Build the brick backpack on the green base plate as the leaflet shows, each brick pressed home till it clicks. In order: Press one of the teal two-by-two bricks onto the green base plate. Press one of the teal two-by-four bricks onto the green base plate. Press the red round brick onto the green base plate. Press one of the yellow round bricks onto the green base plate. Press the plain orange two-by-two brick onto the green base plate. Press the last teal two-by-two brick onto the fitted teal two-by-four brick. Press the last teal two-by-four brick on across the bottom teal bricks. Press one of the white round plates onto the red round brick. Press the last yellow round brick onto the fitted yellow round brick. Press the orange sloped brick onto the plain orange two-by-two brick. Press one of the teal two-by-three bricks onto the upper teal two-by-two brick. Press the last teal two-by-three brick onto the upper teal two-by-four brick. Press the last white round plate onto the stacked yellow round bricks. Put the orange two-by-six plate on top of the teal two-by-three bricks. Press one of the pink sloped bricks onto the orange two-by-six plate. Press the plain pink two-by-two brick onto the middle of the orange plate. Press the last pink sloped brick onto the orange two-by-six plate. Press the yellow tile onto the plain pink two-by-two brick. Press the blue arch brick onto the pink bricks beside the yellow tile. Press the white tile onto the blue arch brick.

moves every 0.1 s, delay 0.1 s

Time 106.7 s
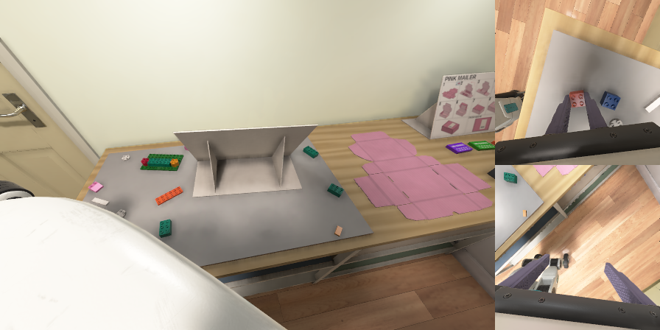C546 R611567242500600500577500437128e624528174 L387637294500600500439500579031e371517243 E530546

L488469506500492500500e507489483
L477468513500484500500e505493488
L466479518500476500500
L458492522500471500500
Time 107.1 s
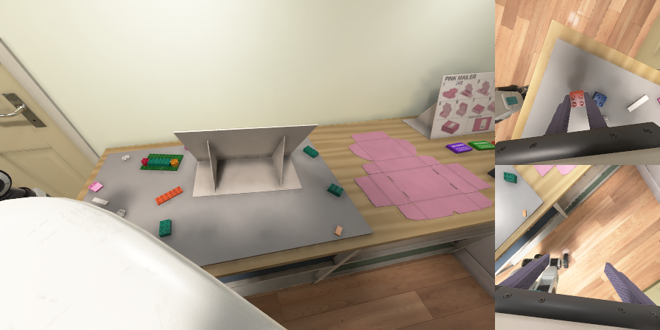C546 R611567242500600500577500437128e624528174 L381625297500600500430500571031e374513238 E530546

L455498524500470500500
L455498524501469500500
L455498523501469501500
L455498523500469501500
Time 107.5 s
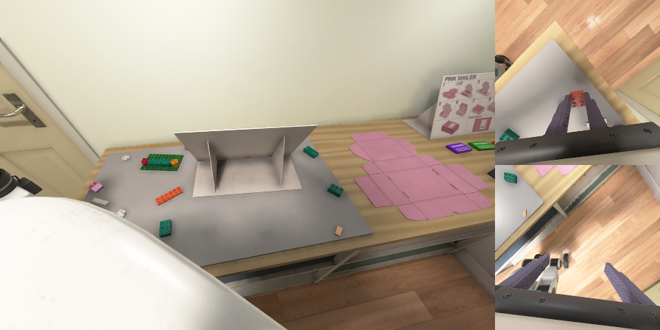C546 R611568242500600500577500437128e624528174 L363623307501600500406501533031e371516244 E530546

L455498524500470501500
L455498524500470501500
L456498523500470501500
L459500521500472501500
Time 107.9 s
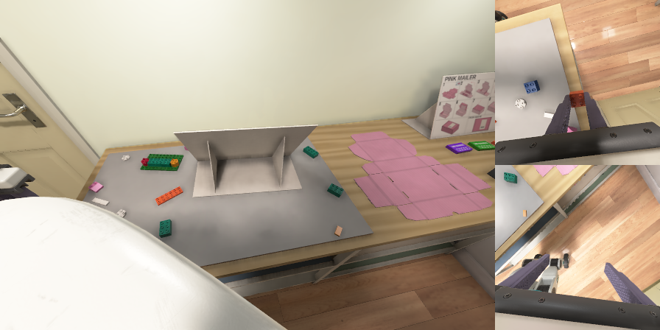C546 R611568242500600500577500437128e624528174 L343622318501600500401501486031e369521256 E530546

L468505516500479501500
L479508510500487501500
L489506505501493501500
hold
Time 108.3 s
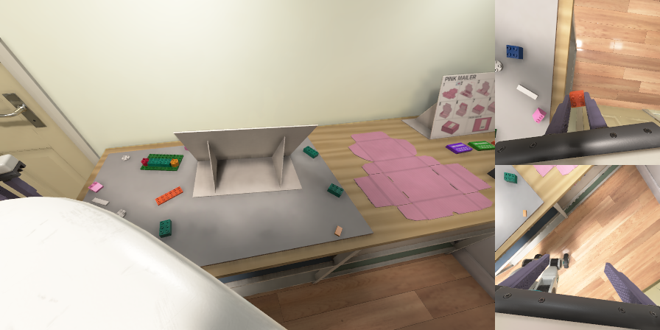C546 R611568242500600500577500437128e624528174 L329624325501600499411501455031e369528268 E530546

L499500499500500501500
hold
B500500499
B500500492
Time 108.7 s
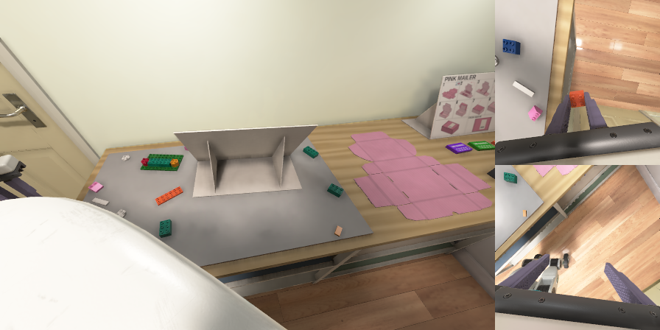C546 R611568242500600500577500437128e624528174 L328624325500600500412500453031e369528269 E530546

B500500480
L501499501 B500500465
R501500499 B500500452
L501500501 B500500441
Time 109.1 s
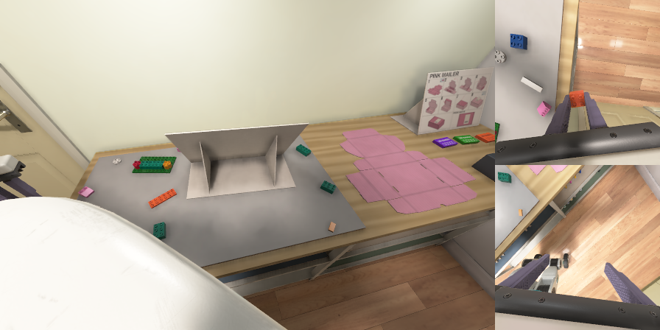C546 R611567242500600500577500437128e624528174 L328624325500600500412500453031e369528269 E530546

R500500499 L501500501 B500500434
B500500430
B500500429
B500500430
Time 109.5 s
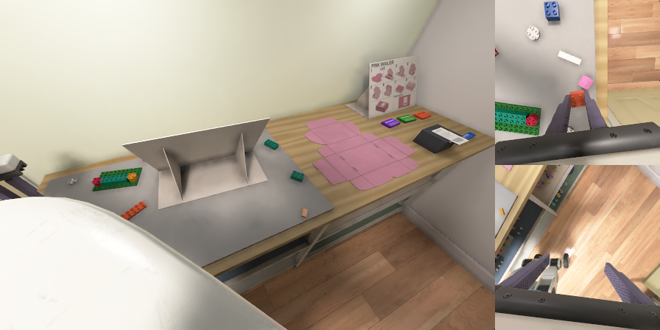C546 R611568242500600500577500437128e624529174 L329624326500600500412500453031e369528269 E530546

B500500435
B500500443
B500500454
B500500467
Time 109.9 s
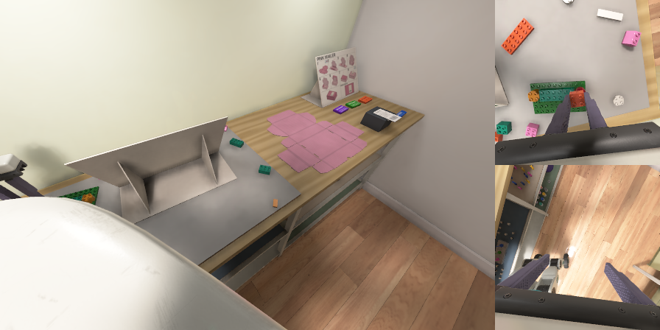C546 R611568242500600500577500437128e624529174 L329624326500600500412500453031e369528269 E530546

L499500499 B500500481
R500500501
L499501498
hold
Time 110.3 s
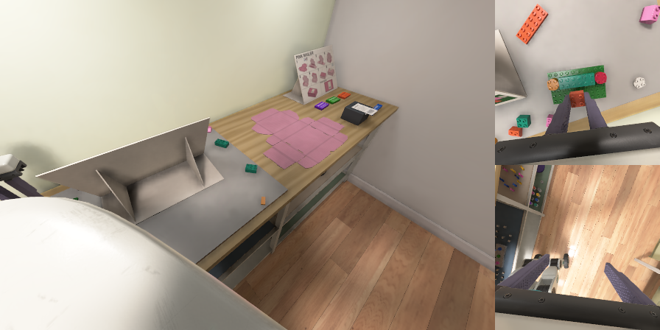C546 R611568242500600500577500437128e624529174 L328624325500600500412500453031e369528269 E530546

L500500500
hold
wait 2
L500501500
L500502500
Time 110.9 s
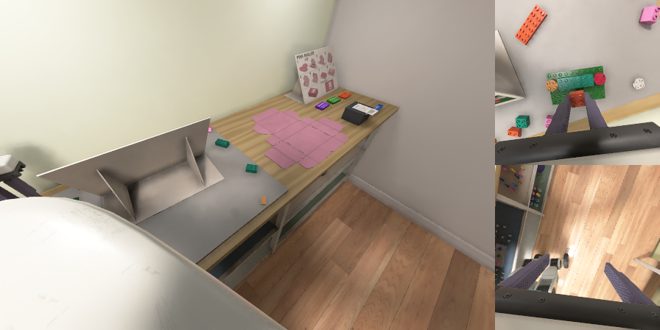C546 R611568242500600500577500437128e624528174 L328624325500600500412500453031e369528269 E530546

L501507501
L501512501
L500509500
L499504500
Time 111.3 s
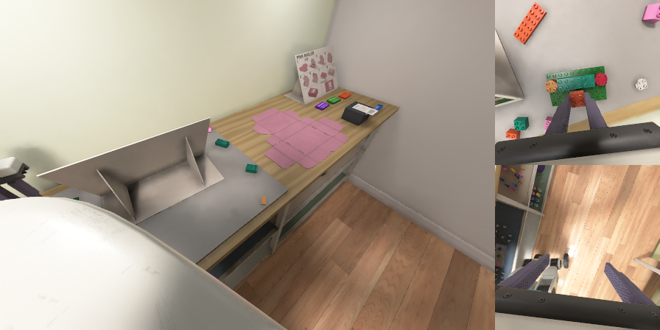C546 R611568242500600500577500437128e624528174 L329627325500600500412500453031e369529270 E530546

hold
hold
hold
L500507501
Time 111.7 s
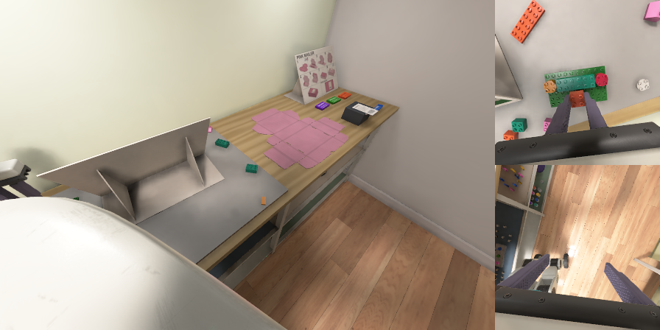C546 R611568242500600500577500437128e624528174 L328628325500600500412500453031e369530270 E530546

L500514501500501500500
L500514501
L500511500
L500507499
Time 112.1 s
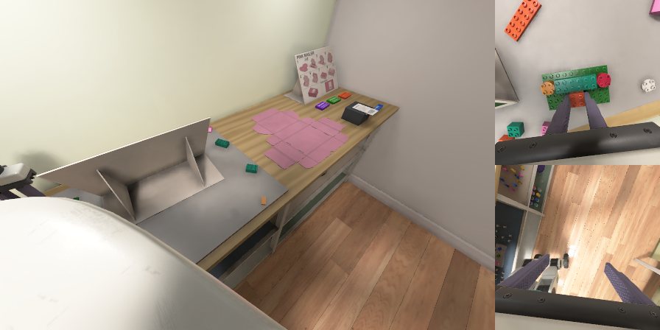C546 R611567242500600500577500437128e624528174 L328633326500600500411500454031e369532272 E530546

L500504500
L500503500
L500504500
L500506500
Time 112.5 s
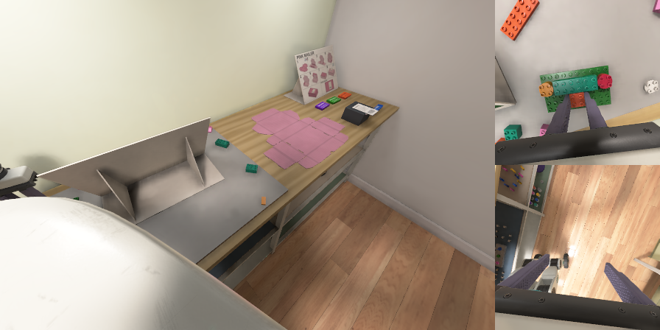C546 R611568242500600500577500437128e624528174 L328635326500600500411500454031e370533273 E530546

L500509500
L500512500
L500514500
hold
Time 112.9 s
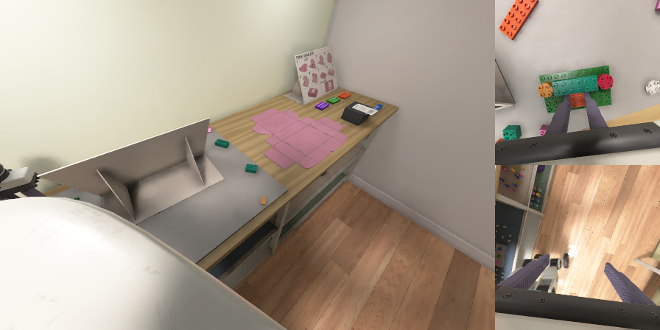C546 R611568243500600500577500437128e623529175 L328636326500600500411500454031e369534275 E530546

hold
L500510500
L500506499
L500503499
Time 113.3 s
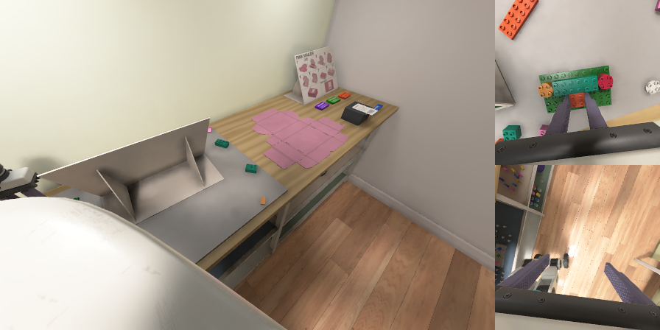C546 R611568242500600500577500437128e623529174 L328636326500600500411500454031e369534274 E530546

L500501500
hold
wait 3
L500501500500500500513
hold
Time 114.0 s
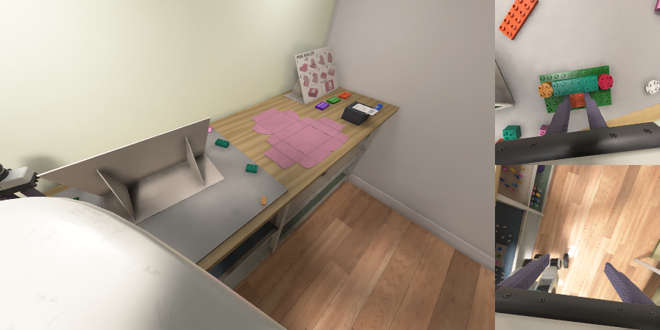C546 R611567242500600500577500437128e624528174 L328636326500600500411500454031e370533273 E530546

L500500500
hold
L500498499
L500489500
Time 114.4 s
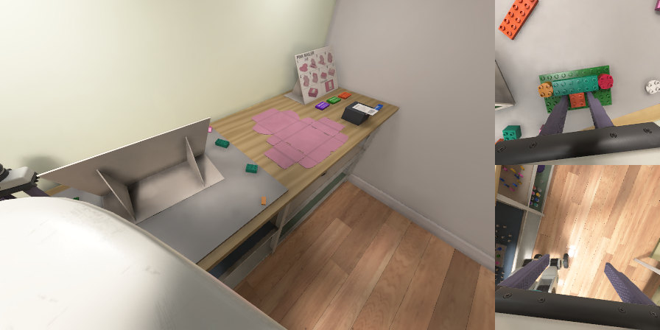C546 R611567242500600500577500437128e624528174 L328636326500600500411500454044e370533273 E530546

L502479502
L512475513500501500500
L523477525500503500500
L530488535499504500500
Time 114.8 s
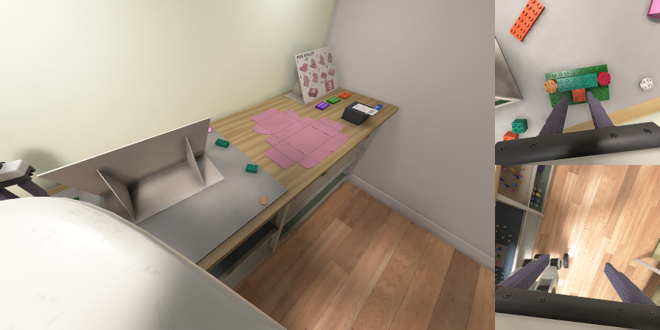C546 R611567242500600500577500437128e624528174 L331628328500600500411500455044e369530271 E530546

L534499540500505500500
L536504542500505500500
L536504541500505500500
L535504540500505500500
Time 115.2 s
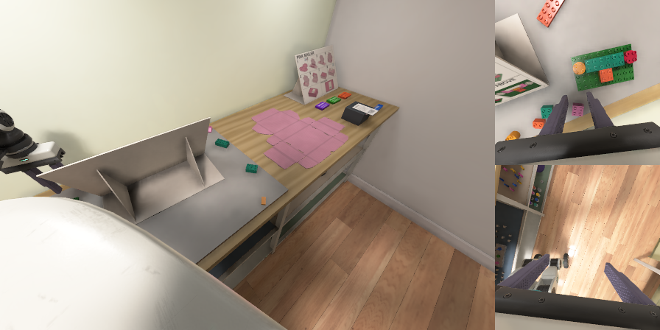C546 R611567242500600500577500437128e624528174 L345626345500600500408499461044e372531280 E530546

L532505537500504500500
L524508527500503500500
L514510516
L507507508501501500500
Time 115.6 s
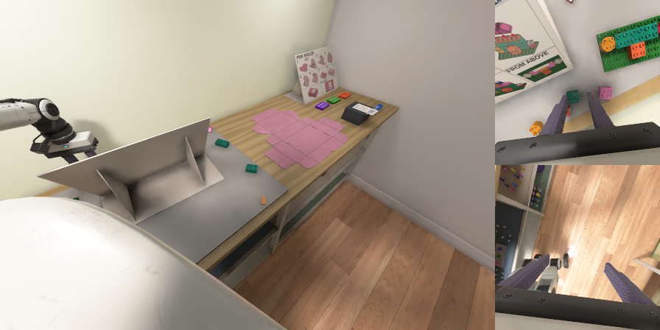C546 R611568242500600500577500437128e624528174 L358628360499600499406499467044e376536292 E530546

L503503503
L500501501
hold
hold
hold
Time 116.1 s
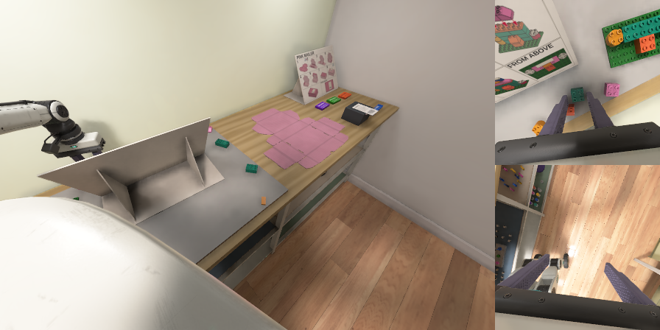C546 R611568242500600500577500437128e624528174 L360630362499600500405499468044e377537294 E530546

L500508500
L499516500
L499517500
L500513500
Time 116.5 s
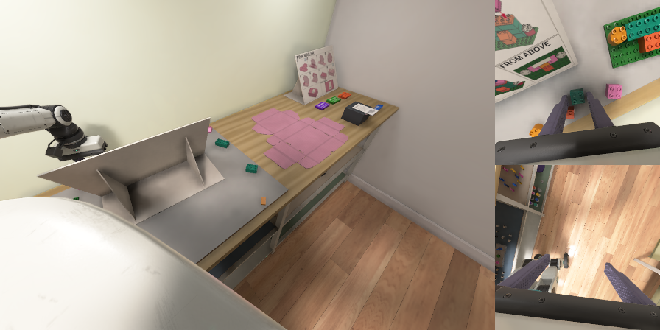C546 R611568242500600500577500437128e624528174 L360635362500600500405500468044e378538295 E530546

L500507499
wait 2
L500500500500500500460
L500500500500500500460
L500500500500500500460
hold
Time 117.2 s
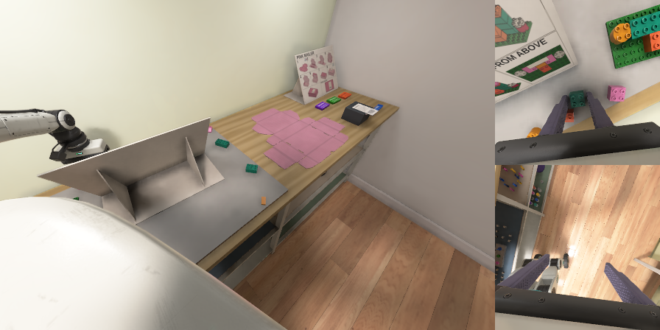C546 R611568242500600500577500437128e624528174 L360637362500600500405500468044e379538296 E530546

hold
L500500500500500500490
L500500500500500500490
L500500500500500500490
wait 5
L500489500
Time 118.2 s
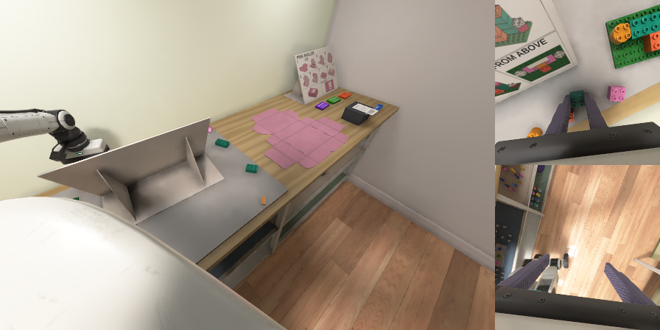C546 R611568242500600500577500437128e624528174 L360637362500600500405500468031e379538296 E530546

L499477499500502500500
L495471491500510500500
L491471481500519499500
L487481474500525499500
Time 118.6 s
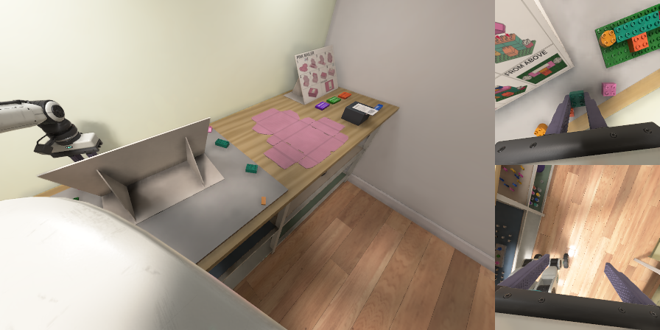C546 R611568242500600500577500437128e624528174 L359628359499600500402499478031e376536292 E530546

L485493471499529500500e490492474
L484500471499530500500
L484501471500530500500
L484500470500530500500
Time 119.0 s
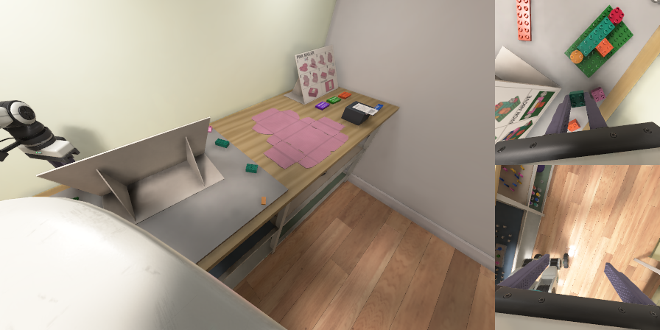C546 R611567242500600500577500437128e624528174 L352624347500600500402500521031e372531280 E530546

L485500470499531500500
L484501470499531500500
L484501470500530500500
L485502471500530500500
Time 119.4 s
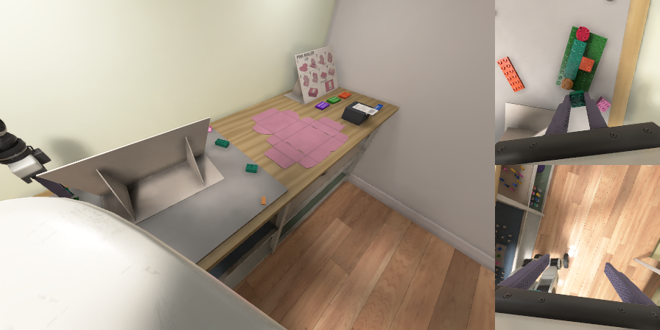C546 R611567242500600500577500437128e624528174 L345624333500600500422500563031e369528270 E530546

L486503473500528500500
L489506480500521500500
L493509487500513500500
L496507494499507500500
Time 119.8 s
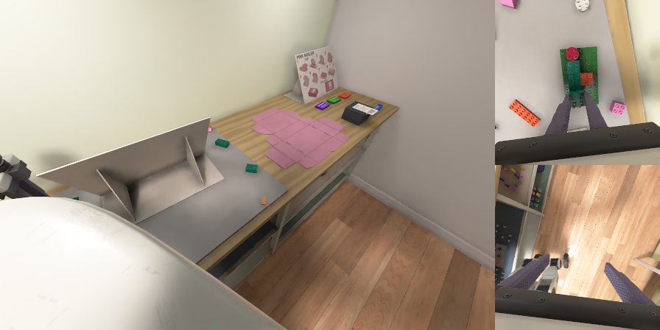C546 R611567242500600500577500437128e624528174 L340626323500600500450500587031e368527261 E530546

L498502498
L500500500500501500500
hold
hold
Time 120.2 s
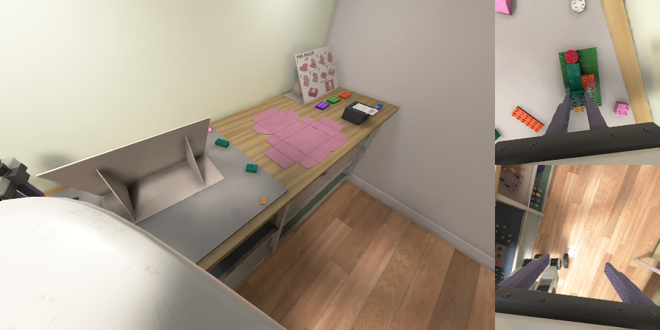C546 R611567242500600500577500437128e624528174 L339628322500600500454500589031e368528261 E530546

L500500500
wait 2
L500502500
L500505500
L501505500
L500504500
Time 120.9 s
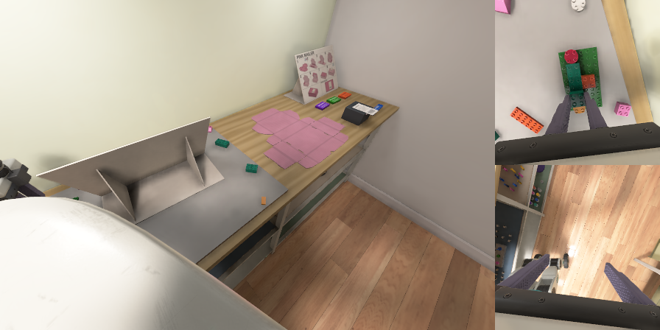C546 R611567242500600500577500437128e624528174 L339629322500600500454500589031e368528261 E530546

L500503500
L500503500
L500505500
L500509500
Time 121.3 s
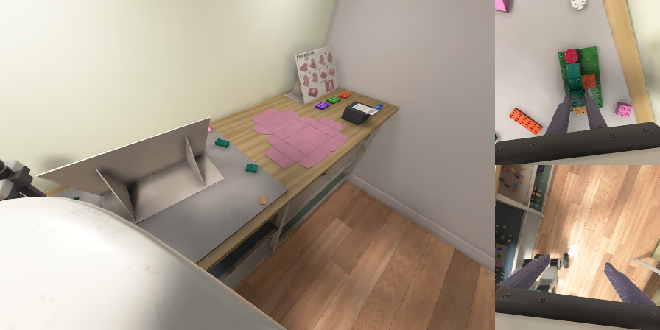C546 R611567242500600500577500437128e624528174 L339630322500600500454500589031e368529262 E530546

L500513500
L500514500
hold
hold
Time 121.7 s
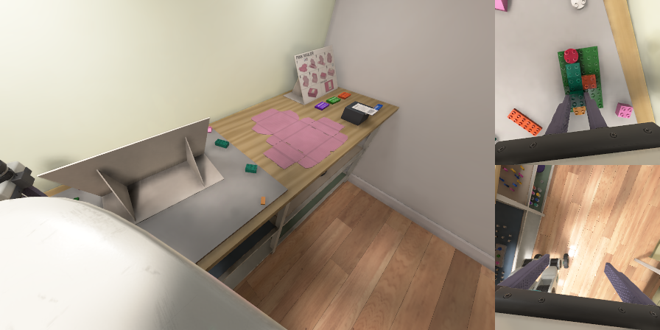C546 R610568243500600500577500437128e623529175 L338631323500600500454500589031e367529263 E530546

L500510500
L500505500
L500503500
L500501500
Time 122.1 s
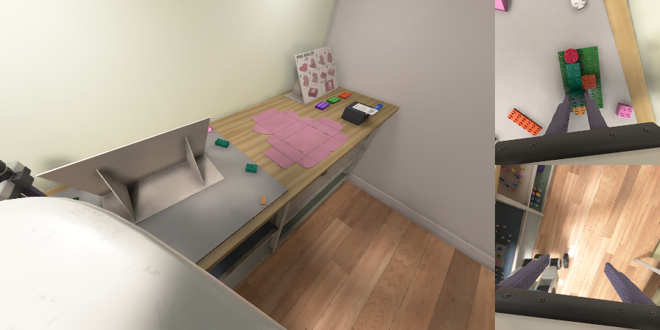C546 R611567242500600500577500437128e624528174 L339631322500600500454500589031e368529262 E530546

hold
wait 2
L500501500500501500513
hold
L500500500500500500500
